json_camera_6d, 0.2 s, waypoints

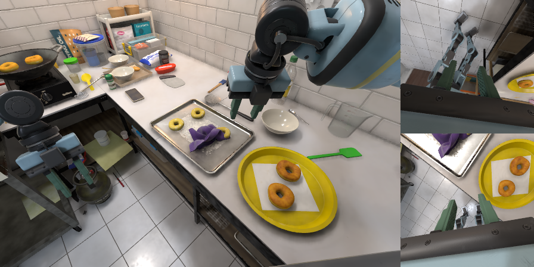R 108 -50 435, -5 54 84, 100 -2 8, 42. L -308 130 441, 32 87 37, 73 -47 49, 41. Base. Head -6 45. Camera 1393, 0 -71 -70
{"right": {"position": [0.108, -0.050, 0.435], "rotation": [-0.057, -0.839, 0.541, 0.997, -0.019, 0.076], "gripper": 0.042}, "left": {"position": [-0.308, 0.130, 0.441], "rotation": [-0.602, -0.118, 0.789, 0.733, -0.475, 0.488], "gripper": 0.041}, "base": [0.000, 0.000, 0.000], "head": [-0.101, 0.779]}

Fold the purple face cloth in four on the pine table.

{"right": {"position": [0.080, -0.031, 0.488], "rotation": [0.054, -0.895, 0.443, 0.994, 0.092, 0.064], "gripper": 0.038}, "left": {"position": [-0.307, 0.130, 0.440], "rotation": [-0.603, -0.117, 0.789, 0.730, -0.479, 0.487], "gripper": 0.041}, "base": [-0.001, 0.000, 0.000], "head": [-0.101, 0.779]}
